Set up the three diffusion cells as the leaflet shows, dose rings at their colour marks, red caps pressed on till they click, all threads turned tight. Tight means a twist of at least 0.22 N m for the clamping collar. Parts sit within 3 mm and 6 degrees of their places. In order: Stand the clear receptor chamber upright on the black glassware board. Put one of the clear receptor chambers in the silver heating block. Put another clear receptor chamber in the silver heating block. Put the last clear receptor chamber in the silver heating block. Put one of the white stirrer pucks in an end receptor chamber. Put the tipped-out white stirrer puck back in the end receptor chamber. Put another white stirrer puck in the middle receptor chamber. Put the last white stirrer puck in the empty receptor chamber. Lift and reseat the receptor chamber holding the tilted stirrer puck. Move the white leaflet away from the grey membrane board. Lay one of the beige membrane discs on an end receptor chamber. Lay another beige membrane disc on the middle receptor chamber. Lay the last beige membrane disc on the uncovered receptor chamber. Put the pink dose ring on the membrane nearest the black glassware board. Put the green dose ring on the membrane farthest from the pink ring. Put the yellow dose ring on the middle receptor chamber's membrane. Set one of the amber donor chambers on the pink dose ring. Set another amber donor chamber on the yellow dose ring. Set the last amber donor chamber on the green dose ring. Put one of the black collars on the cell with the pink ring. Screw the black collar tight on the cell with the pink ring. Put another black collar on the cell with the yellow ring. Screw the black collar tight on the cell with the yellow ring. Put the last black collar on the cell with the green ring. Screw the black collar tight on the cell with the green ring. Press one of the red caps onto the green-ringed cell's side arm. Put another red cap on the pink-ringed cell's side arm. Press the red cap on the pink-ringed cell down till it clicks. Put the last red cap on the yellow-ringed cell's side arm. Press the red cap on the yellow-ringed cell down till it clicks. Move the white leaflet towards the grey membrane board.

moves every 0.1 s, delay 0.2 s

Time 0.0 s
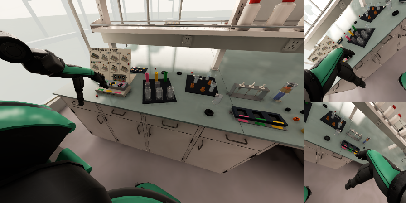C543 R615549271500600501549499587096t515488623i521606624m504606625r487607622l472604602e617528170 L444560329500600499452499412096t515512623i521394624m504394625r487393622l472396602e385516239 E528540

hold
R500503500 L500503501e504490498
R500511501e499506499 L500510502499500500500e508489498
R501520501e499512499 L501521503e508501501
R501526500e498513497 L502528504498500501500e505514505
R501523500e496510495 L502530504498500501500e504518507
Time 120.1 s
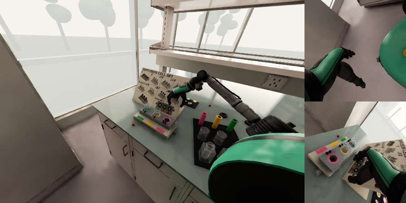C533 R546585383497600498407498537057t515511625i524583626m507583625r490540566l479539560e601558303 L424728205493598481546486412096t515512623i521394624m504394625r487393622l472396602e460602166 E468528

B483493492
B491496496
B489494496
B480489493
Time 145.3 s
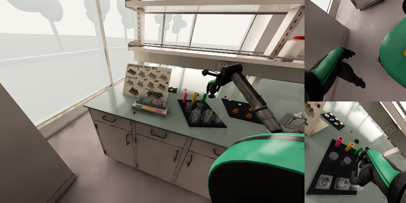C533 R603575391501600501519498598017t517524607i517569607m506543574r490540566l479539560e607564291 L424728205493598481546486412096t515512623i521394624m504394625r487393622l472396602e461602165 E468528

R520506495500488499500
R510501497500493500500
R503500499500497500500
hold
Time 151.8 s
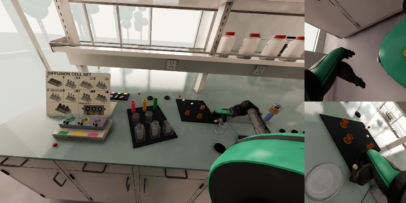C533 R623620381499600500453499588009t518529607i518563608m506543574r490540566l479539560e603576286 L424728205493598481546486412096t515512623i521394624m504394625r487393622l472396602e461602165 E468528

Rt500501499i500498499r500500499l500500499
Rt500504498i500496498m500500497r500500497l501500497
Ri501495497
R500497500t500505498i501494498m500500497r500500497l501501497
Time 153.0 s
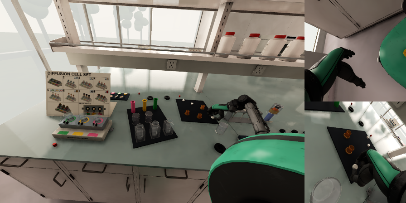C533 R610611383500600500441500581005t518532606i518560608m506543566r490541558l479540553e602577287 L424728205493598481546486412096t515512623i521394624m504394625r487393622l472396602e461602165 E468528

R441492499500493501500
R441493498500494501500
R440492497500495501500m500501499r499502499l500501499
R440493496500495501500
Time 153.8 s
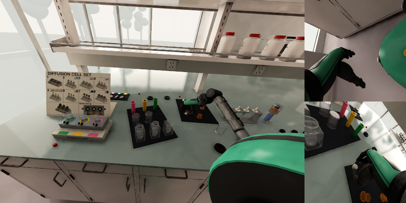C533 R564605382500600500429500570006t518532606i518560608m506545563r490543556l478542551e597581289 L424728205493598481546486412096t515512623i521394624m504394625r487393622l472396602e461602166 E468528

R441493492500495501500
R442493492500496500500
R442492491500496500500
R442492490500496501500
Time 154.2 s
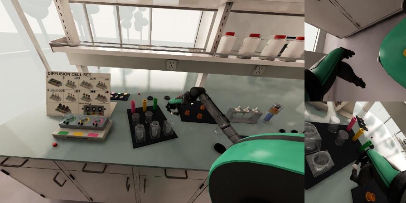C533 R540602379500600500424500565006t518532606i518560608m506545563r490543556l478542551e592582294 L424728205493598481546486412096t515512623i521394624m504394625r487393622l472396602e461602166 E468528

R442492489500495501500
R442492489500495501500
R442492489501496500500
R442492488501496500500
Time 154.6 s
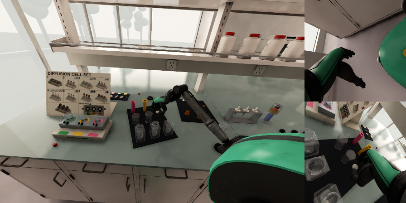C533 R516599375500600500420500560006t518532606i518560608m506545563r490543556l478542551e583582301 L424728205493598481546486412096t515512623i521394624m504394625r487393622l472396602e461602166 E468528

R442492488500495501500
R443492488500495501500
R443492487500496501500
R443491486500496500500
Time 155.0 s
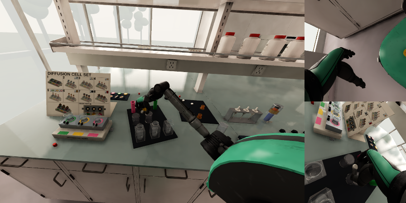C533 R488596371500600500416501554006t518532606i518560608m506545563r490543556l478542551e564583310 L424728205493598481546486412096t515512623i521394624m504394625r487393622l472396602e461602166 E468528

R443491486501495500500
R443491486501495501500
R443492486500495501500
R443492486500494501500
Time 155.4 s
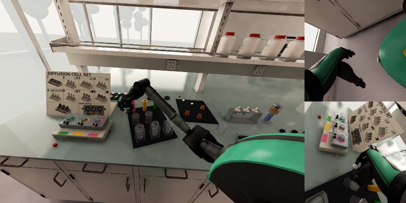C533 R468593366501600500413501549006t518532606i518560608m506545563r490543556l478542551e551581313 L424728205493598481546486412096t515512623i521394624m504394625r487393622l472396602e461602166 E468528

R443492487501494500500
R449493488501494500500
R460495490501494501500e473483501
R474498494500496501500e485486503
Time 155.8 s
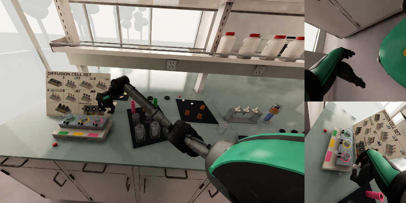C533 R441589360501600500409501541006t518532606i518560608m506545563r490543556l478542551e528573314 L424728205493598481546486412096t515512623i521394624m504394625r487393622l472396602e461602166 E468528

R486499498500498501500
R494499500500499501500
hold
hold
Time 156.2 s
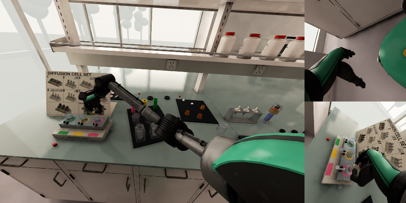C533 R431588358501600500407501536006t518532606i518560608m506545563r490543556l478542551e524569315 L424728205493598481546486412096t515512623i521394624m504394625r487393622l472396602e461602165 E468528

R500500500
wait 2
R502507504
R503514506499500501500
R503517506t501503499i502493496
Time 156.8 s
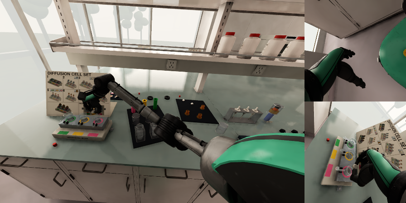C533 R431588358500600500407500536006t518532606i518560608m506545563r490543556l478542551e523569314 L424728205493598481546486412096t515512623i521394624m504394625r487393622l472396602e461602165 E468528

R502515503
R500510500
R500506499
hold
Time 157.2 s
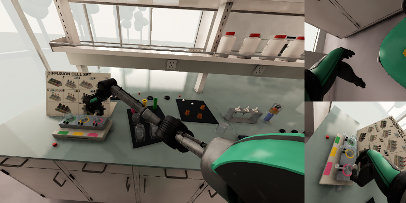C533 R432595360499600499407500536006t518531607i519560608m506545563r490543556l478542551e525571313 L424728205493598481546486412096t515512623i521394624m504394625r487393622l472396602e461602165 E468528

hold
hold
hold
hold
Rt500502499i500496498
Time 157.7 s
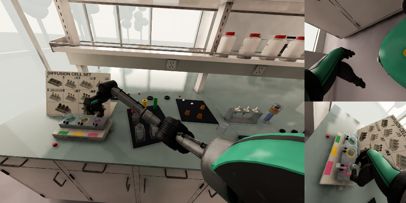C533 R432596360499600499407500536006t518531607i519560608m506545563r490543556l478542551e525572313 L424728205493598481546486412096t515512623i521394624m504394625r487393622l472396602e461602165 E468528

Rt499500500i500499500
Rt500499500i500501500
Rt500498500i500502500
Rt500497499i500502499
Rt500497500i500502500
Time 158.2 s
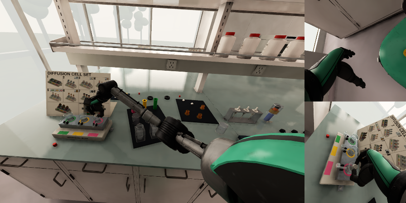C533 R432596360499600499407500536008t518530607i519562608m506545563r490543556l478542551e525572313 L424728205493598481546486412096t515512623i521394624m504394625r487393622l472396602e461602165 E468528

Rt499495500i499506500m500499504r500498504l500499503
Rt499498500i499505500m500498507
Rm500498508r500498507l501498506
Rm500500506r500500504l501499503
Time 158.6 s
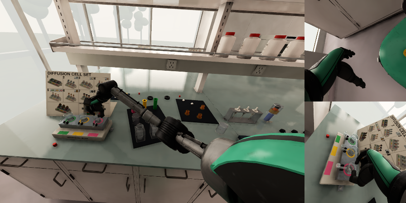C533 R432596360499600499407500536015t518525607i518566608m506544565r490542558l478541552e525572313 L424728205493598481546486412096t515512623i521394624m504394625r487393622l472396602e461602165 E468528

R500497500i499500500m500501504r500500504
R500491500l500500502
R501484503500503500500m500500502r500500502
R503479508501509500500r500500502
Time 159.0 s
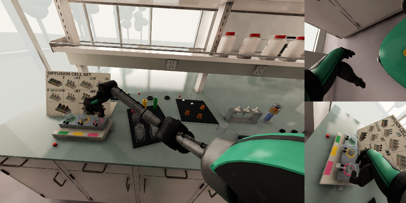C533 R432595360499600499407500536015t517526607i517568608m506544573r490541563l478540556e524571314 L424728205493598481546486412096t515512623i521394624m504394625r487393622l472396602e461602165 E468528

R507474518501514500500l501500501
R511471530500517500500r500499501l501500501
R513470538500519500500
R514473539501519499500l500500501
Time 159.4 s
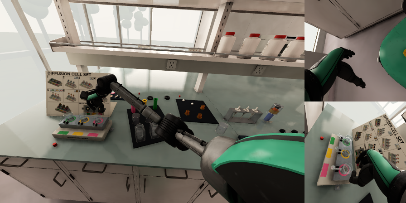C533 R433588363499600500411499546015t517526607i517568608m506544574r490541565l478540558e524568315 L424728205493598481546486412096t515512623i521394624m504394625r487393622l472396602e461602165 E468528

R512478532501517499500
R508485522501513499500
R505491513501509500500
R502495506501505500500
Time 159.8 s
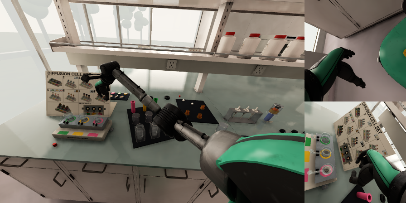C533 R439576379500600500428500569015t517526607i517568608m506544574r490540566l479539559e521558318 L424728205493598481546486412096t515512623i521394624m504394625r487393622l472396602e461602165 E468528

R501498503
R500499501500501500500
hold
hold
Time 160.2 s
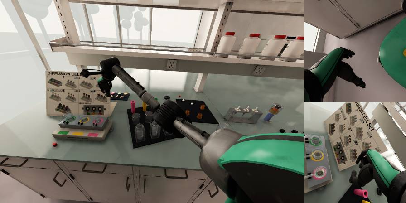C533 R440574382500600501432499574015t517526607i517568608m506544574r490540566l479539559e521557319 L424728205493598481546486412096t515512623i521394624m504394625r487393622l472396602e461602165 E468528

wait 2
Rt500500501i500501502m500500501
Rt501494508i500509510m499501511
Rt500481516i502522516m498513533
Rt499470515i502531512m499544546
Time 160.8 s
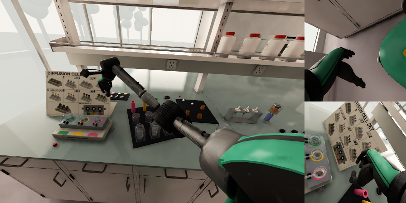C533 R440574382500600501433499574018t517524610i517571613m506543578r490540566l479539559e521557319 L424728205493598481546486412096t515512623i521394624m504394625r487393622l472396602e461602165 E468528

Rt501471507i505525505m501557536
Rt499483500i506513500m502544515
Rt498492498m502523501
Ri502501500
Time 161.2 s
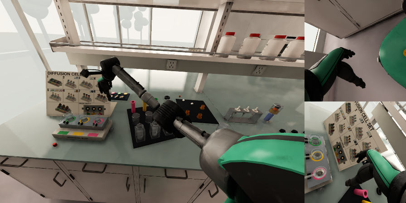C533 R440574382500600501433499574090t518493624i521604625m505592626r490540566l479539559e521557319 L424728205493598481546486412096t515512623i521394624m504394625r487393622l472396602e461602165 E468528

Rm500504499
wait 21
R500501499500499500500t500502501i500499500m500499500
R498504494500495500500t500512502i500494501m500493500
R496507487500491500500t500517501i500489501m500488500
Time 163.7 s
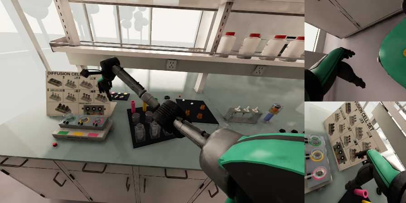C533 R440574382500600501433499574096t515488623i524606624m506606625r490540566l479539559e521557319 L424728205493598481546486412096t515512623i521394624m504394625r487393622l472396602e461602165 E468528

R494510481500486500500i500486500m500487500
R492512477500483500500t500511500i500488500m500488500
R491515473499481500500i500489500m500488500
R490516471499481500500t500505500i500494500m500495500
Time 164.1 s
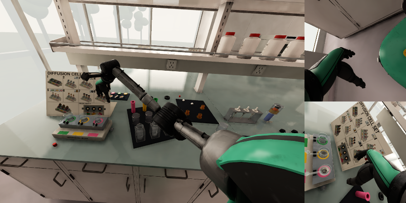C533 R438577376500600501422499563072t515505624i524591625m506593625r490540566l479539559e522561318 L424728205493598481546486412096t515512623i521394624m504394625r487393622l472396602e461602165 E468528

R490517471499481500500i500496500m500495500
R490516472499481500500t500505500i500499500m500499500r500500499
R493512479500484500500t500501500i500499500m500498500r500501500
R496508486500489500500r500501500
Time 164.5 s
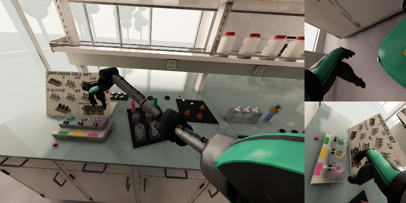C533 R434583366500600500410500543058t515511624i524583625m506585625r490540566l479539559e523565316 L424728205493598481546486412096t515512623i521394624m504394625r487393622l472396602e461602165 E468528

R498504493499493500500r500500501
R499502496499496500500t500499500
hold
hold
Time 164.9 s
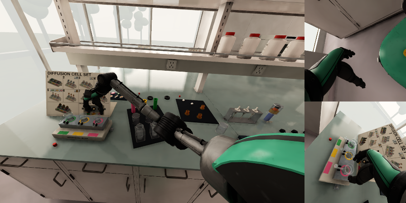C533 R432587359500600500403500525056t515512624i524582625m506583625r490540566l479540560e523568315 L424728205493598481546486412096t515512623i521394624m504394625r487393622l472396602e461602165 E468528

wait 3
R499508501
R499516501
R499518500
R500514500
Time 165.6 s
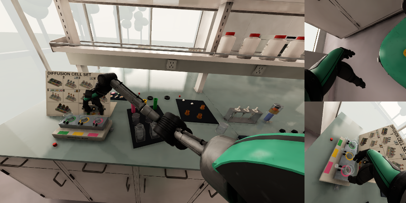C533 R431588359500600500403500525056t515511624i524582625m506583625r490540567l479539560e523568315 L424728205493598481546486412096t515512623i521394624m504394625r487393622l472396602e461602165 E468528

R500510500
R500506500
hold
hold
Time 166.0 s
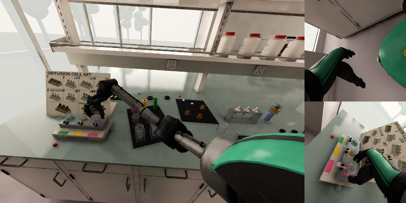C533 R431595359500600500403500525056t515511624i524582625m506583625r490540567l479539560e523571313 L424728205493598481546486412096t515512623i521394624m504394625r487393622l472396602e461602165 E468528

hold
hold
hold
R500499501
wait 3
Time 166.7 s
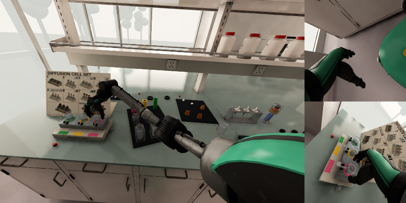C533 R431595359500600500403500525056t515511624i524582625m506583625r490540567l479539560e523571313 L424728205493598481546486412096t515512623i521394624m504394625r487393622l472396602e461602165 E468528

Rt500506500i500494500m500495500
Rt500511500i500489500m500489500
Rt500512500i500488500m500488500
Rt500503500i500497500m500496500
Rt500504499i500499499r500500499l500500499
Rt501510498i499496499m500498499r500500497l500500497
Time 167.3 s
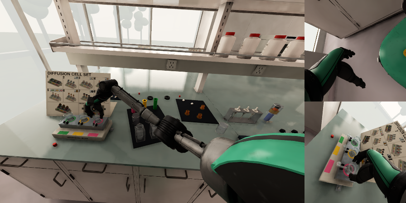C533 R431595359500600500403500525038t515520625i524573625m506573625r490540567l479539560e523571313 L424728205493598481546486412096t515512623i521394624m504394625r487393622l472396602e461602165 E468528

Rt501516497i499493499m500495498l501500497
Rt501514497i499492499r500500497
R500497500t501516497i499489498m500493498r500500497l501501498
R500491500r500500497l500500498
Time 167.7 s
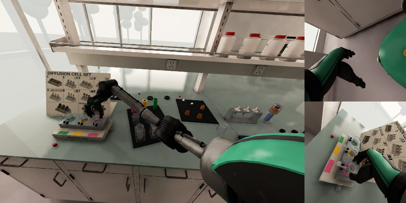C533 R431595359500600500403500525036t515522624i524573625m506572625r490540564l479540557e523571313 L424728205493598481546486412096t515512623i521394624m504394625r487393622l472396602e461602165 E468528

R500483500r500500497l500500498
R500476500t502516496r500500497l500500498
R500473500
R500473500r500501497l500501498
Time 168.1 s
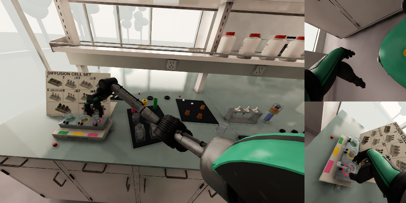C533 R431592359500600500403500525035t515522624i524572625m506571625r490540561l479540555e523569314 L424728205493598481546486412096t515512623i521394624m504394625r487393622l472396602e461602165 E468528

R504476499500499499500
R512478499
R525481499500498500500r500501499l500501499e519500508
R539485500500498500500
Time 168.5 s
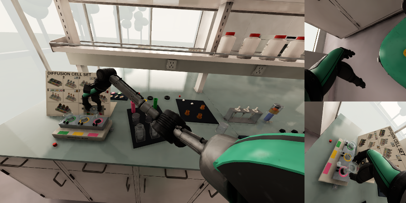C533 R432580359501600500403501524035t515522624i524573625m506571625r490541557l478541552e522564316 L424728205493598481546486412096t515512623i521394624m504394625r487393622l472396602e461602165 E468528

R548487501499497500500
R550486503r499502499
R544485503499498499500
R534486502500498499500
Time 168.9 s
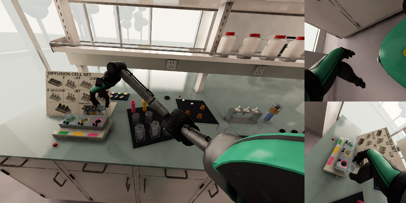C533 R448574359500600500402500521035t515522624i524573625m506571625r490542556l478542551e536568319 L424728205493598481546486412096t515512623i521394624m504394625r487393622l472396602e461602165 E468528

R521491501
R509496501
hold
hold
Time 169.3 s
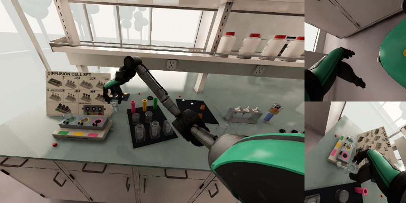C533 R460569360500600501402500519035t515522624i524573625m506571625r489543556l478542551e542568320 L424728205493598481546486412096t515512623i521394624m504394625r487393622l472396602e461602165 E468528

R500499500
B498498500
B494492503
B488483506
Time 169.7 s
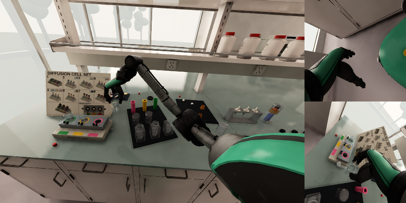C533 R461569360501600500402501519035t515522624i524573625m506571625r489543556l478542551e542568320 L424728205493598481546486412096t515512623i521394624m504394625r487393622l472396602e461602165 E468528

B481475509
B476468511
B473464513
B472462514
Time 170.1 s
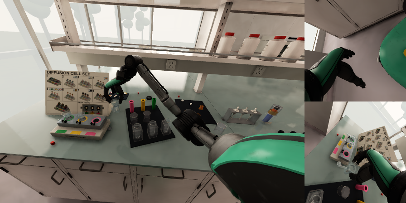C533 R461569360501600500402501519035t515522624i524573625m506571625r489543556l478542551e544568320 L425728204493598480546486412096t515512623i521394624m504394625r487393622l472396602e464602165 E468528

B472462514
B474465513
B478470511
B483477509
